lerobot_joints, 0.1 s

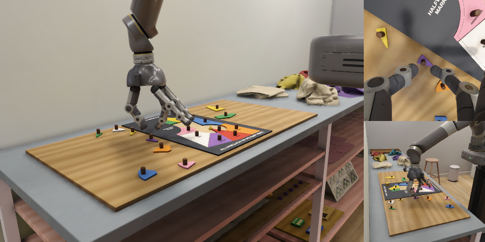R joints -52 64 -48 88 35 65 112, 622 210 69, -3 -3 -100, -79 -61 5, 22, tips 0 -23 176, 30 117 164, 0 21 178, -30 122 159. Torso joints 809. Base. Camera -153 670 315, 77 -58 -26, -60 -80 -3
{"j1.pos": -52.3, "j2.pos": 64.2, "j3.pos": -47.7, "j4.pos": 88.0, "j5.pos": 35.3, "j6.pos": 64.8, "j7.pos": 111.9, "grip.pos": 14, "thumb_x.pos": 0.0, "thumb_y.pos": -23.4, "thumb_z.pos": 175.6, "index_x.pos": 30.3, "index_y.pos": 117.0, "index_z.pos": 163.7, "middle_x.pos": 0.0, "middle_y.pos": 21.5, "middle_z.pos": 178.2, "ring_x.pos": -30.3, "ring_y.pos": 122.4, "ring_z.pos": 159.1, "t1.pos": 808.9, "forward.pos": 0.0, "left.pos": 0.0, "turn_left.pos": 0.0}

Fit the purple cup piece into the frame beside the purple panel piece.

{"j1.pos": -52.0, "j2.pos": 65.0, "j3.pos": -47.2, "j4.pos": 87.7, "j5.pos": 36.0, "j6.pos": 64.2, "j7.pos": 112.0, "grip.pos": 14, "thumb_x.pos": 0.0, "thumb_y.pos": -23.3, "thumb_z.pos": 175.5, "index_x.pos": 30.3, "index_y.pos": 121.6, "index_z.pos": 159.3, "middle_x.pos": 0.0, "middle_y.pos": 21.1, "middle_z.pos": 178.2, "ring_x.pos": -30.3, "ring_y.pos": 125.4, "ring_z.pos": 156.2, "t1.pos": 808.8, "forward.pos": 0.0, "left.pos": 0.0, "turn_left.pos": 0.0}
